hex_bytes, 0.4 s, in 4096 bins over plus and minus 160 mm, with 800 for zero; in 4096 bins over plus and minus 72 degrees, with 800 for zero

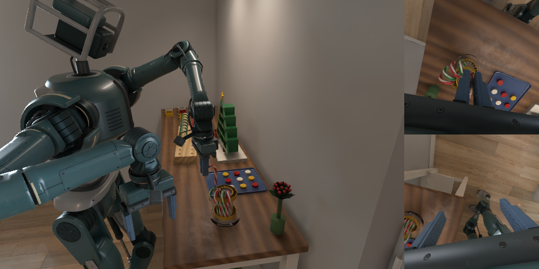R -129 438 483, 0 100 0, -80 0 -60, 96. L -5 461 751, 1 100 1, -31 -1 95, 8. Base. Camera 679, -1 40 92, 100 3 0

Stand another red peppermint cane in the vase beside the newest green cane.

8008008008008008002078077FFAC7800800800F37800800800
